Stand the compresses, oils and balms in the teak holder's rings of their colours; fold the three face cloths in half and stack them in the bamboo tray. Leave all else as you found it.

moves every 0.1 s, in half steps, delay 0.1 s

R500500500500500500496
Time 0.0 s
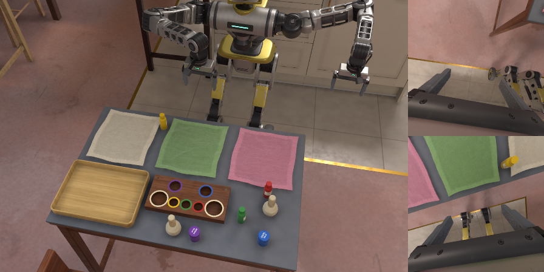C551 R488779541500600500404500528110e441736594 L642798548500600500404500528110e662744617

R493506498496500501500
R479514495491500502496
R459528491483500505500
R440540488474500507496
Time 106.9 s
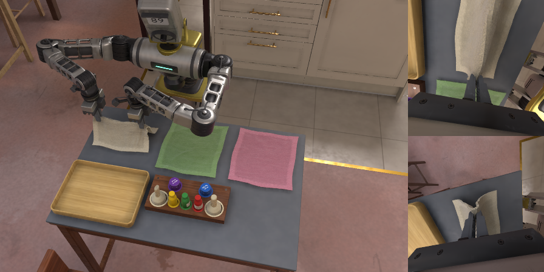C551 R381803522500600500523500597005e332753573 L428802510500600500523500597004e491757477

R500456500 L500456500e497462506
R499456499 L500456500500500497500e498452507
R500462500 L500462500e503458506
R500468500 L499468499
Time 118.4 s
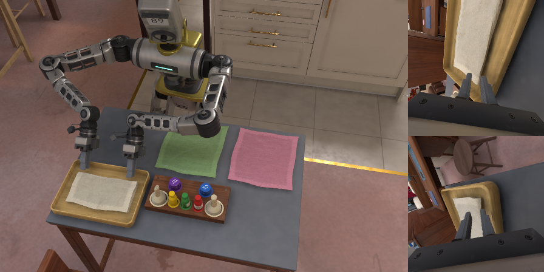C551 R373815470485572432515569570021e334765560 L420815460485572432515569570020e495761476

R505466526510500499500e495478513 L506466527510500499500e501486501
R505466526511500498500 L506466524511500498500e506482500
R505462523511500498500 L505462523513500496500e506476500
R505462523513500496500 L505462523513500496500e501478501
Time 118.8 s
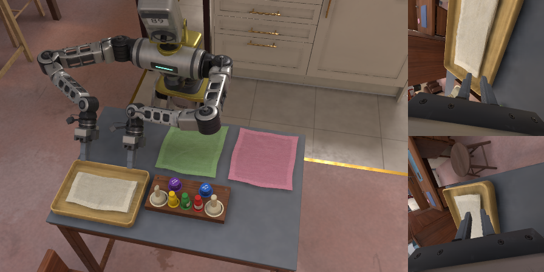C551 R374808475486577437516564575021e334759562 L421808465487577438516564575020e496756476

R505466523513500496500 L505466523511500498500e500480503
R505470517509500498500 L504470519509500498500
R504478513507500499500 L504478513507500499500
R501488507 L501488507
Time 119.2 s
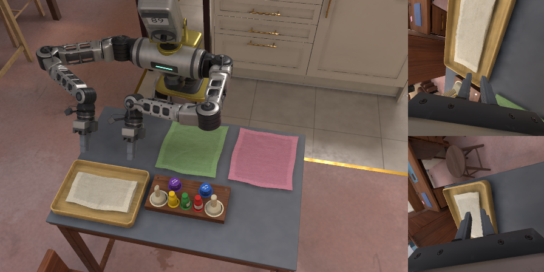C551 R375802479488581443517558580021e333756564 L422802469488582443517558580020e497753477

hold
hold
R500500500
R503500500500500500532 L503500500501500499532
R513502505503500500500 L514502503
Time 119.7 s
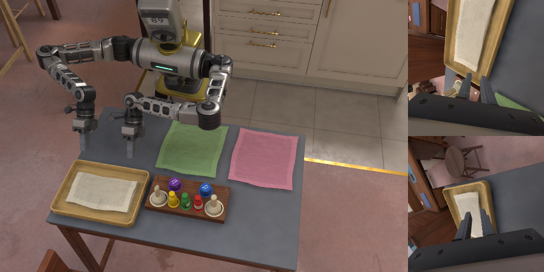C551 R375802479488582444517558580021e334756563 L422801469488582444517558580020e497752477

R527504508507500499500 L528504507504500499500
R548506513511500498500 L548508513510500499500
R566508518513500496500 L564510519514500498500
R583510524516500496500 L581510523519500496500
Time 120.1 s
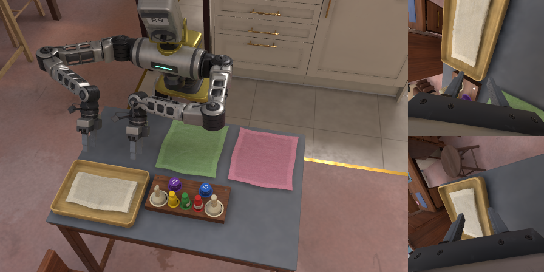C551 R383803481489585449518552583053e336755557 L430802471489585448518553583052e506753475

R594512531519500496500 L592512526520500495500
R599514531520500495500 L598514529520500495500
R598514529520500495500 L599514531521500494500
R596512531521500497500 L598512529521500494500
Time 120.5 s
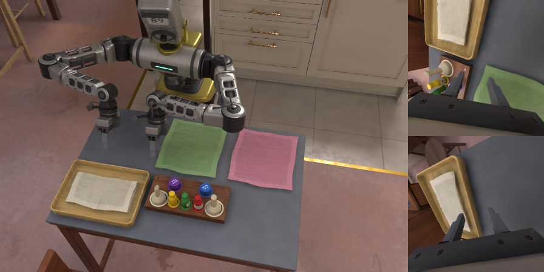C551 R403805488492592461519540590053e345753541 L450805477491592461519540590052e526756477

R599512531523500495500 L599512528521500494500e599506531
R599512531521500494500 L599512528520500495500e600504541
R598512532520500495500 L598512529520500495500
R596514531520500495500 L596514531521500494500
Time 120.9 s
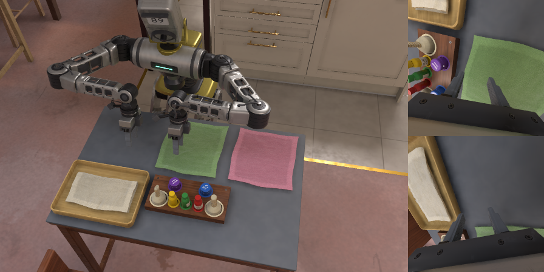C551 R424808494495597476521525595053e360752526 L471808483495597475521525594052e548758485

R595516529520500495500e577504451 L595518529521500494500
R588528530520500495500 L588528527520500495500
R580542530517502495500 L578542528519500496500
R564550525516502496500 L563550526516502496500
